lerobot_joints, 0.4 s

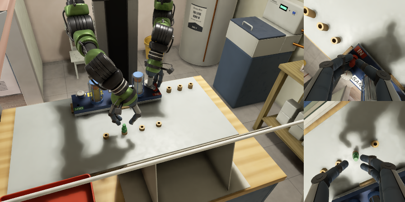R joints -8 24 76 35 -80 118, 631 -78 84, 0 0 -100, -35 -94 0, 28, tips 0 -23 146, 12 22 147, -12 21 147. L joints -18 -3 112 13 -81 154, 443 89 81, -11 12 -99, 70 -69 -17, 5, tips 0 10 145, 12 -12 147, -12 -12 147. Torso joints 734. Base. Camera 1239 -172 722, -72 23 -66, 26 96 5
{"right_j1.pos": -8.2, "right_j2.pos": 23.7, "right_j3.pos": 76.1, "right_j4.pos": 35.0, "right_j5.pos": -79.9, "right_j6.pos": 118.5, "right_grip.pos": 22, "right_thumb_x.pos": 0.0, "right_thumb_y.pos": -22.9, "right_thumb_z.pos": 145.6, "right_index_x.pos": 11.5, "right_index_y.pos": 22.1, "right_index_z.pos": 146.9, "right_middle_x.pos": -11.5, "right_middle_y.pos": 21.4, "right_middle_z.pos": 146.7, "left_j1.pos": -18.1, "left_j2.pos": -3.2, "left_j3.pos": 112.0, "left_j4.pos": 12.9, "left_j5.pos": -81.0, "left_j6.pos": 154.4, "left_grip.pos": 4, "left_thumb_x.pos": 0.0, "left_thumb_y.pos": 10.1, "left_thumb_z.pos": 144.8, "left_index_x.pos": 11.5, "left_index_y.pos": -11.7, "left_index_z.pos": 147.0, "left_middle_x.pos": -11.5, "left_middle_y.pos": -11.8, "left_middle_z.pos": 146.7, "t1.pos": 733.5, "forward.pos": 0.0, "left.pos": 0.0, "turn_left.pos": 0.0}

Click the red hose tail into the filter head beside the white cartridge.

{"right_j1.pos": -8.2, "right_j2.pos": 23.7, "right_j3.pos": 76.1, "right_j4.pos": 35.0, "right_j5.pos": -79.9, "right_j6.pos": 118.5, "right_grip.pos": 22, "right_thumb_x.pos": 0.0, "right_thumb_y.pos": -23.4, "right_thumb_z.pos": 145.8, "right_index_x.pos": 11.5, "right_index_y.pos": 21.3, "right_index_z.pos": 146.4, "right_middle_x.pos": -11.5, "right_middle_y.pos": 21.4, "right_middle_z.pos": 147.0, "left_j1.pos": -18.1, "left_j2.pos": -3.5, "left_j3.pos": 110.5, "left_j4.pos": 13.0, "left_j5.pos": -79.3, "left_j6.pos": 154.0, "left_grip.pos": 0, "left_thumb_x.pos": 0.0, "left_thumb_y.pos": 4.1, "left_thumb_z.pos": 142.8, "left_index_x.pos": 11.5, "left_index_y.pos": -4.7, "left_index_z.pos": 144.0, "left_middle_x.pos": -11.5, "left_middle_y.pos": -5.8, "left_middle_z.pos": 144.7, "t1.pos": 733.5, "forward.pos": 0.0, "left.pos": 0.0, "turn_left.pos": 0.0}
